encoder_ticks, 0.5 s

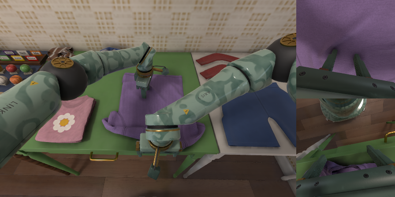R joints 99 12 -119 123 -129 79 -88, 302 -32 827, 0 0 -100, 0 100 0, 110. L joints 88 -5 -107 38 -108 85 -86, 595 13 814, 0 -1 -100, -96 26 0, 45. Torso joints 295. Base. Head 0 52. Camera 158 0 1323, 61 0 -79, 0 -100 0
3170,2183,699,3449,576,2943,1052,110,3055,1986,831,2479,818,3016,1069,45,295,0,0,2048,2049,2640

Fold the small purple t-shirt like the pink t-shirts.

3239,2205,753,3400,694,2958,935,97,3051,1984,831,2473,818,3013,1066,45,295,0,0,2048,2049,2640
